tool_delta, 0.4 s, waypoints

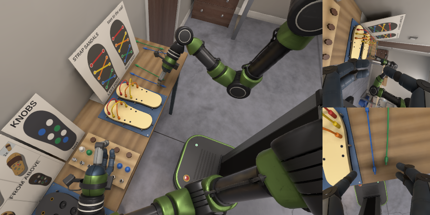R 32 689 574, -20 97 10, 45 0 89, 88, tips 0 -53 146, 12 53 147, -12 52 147. L -150 522 156, 5 34 94, 3 -94 34, 27, tips 0 23 129, 12 -22 131, -12 -21 131. Base. Camera 1586, 3 87 49, 100 -3 0

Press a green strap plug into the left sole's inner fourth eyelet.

R519517507500497502463t500520485i500480486m500479485 Lt500500500i500500500m500499500 B500500500
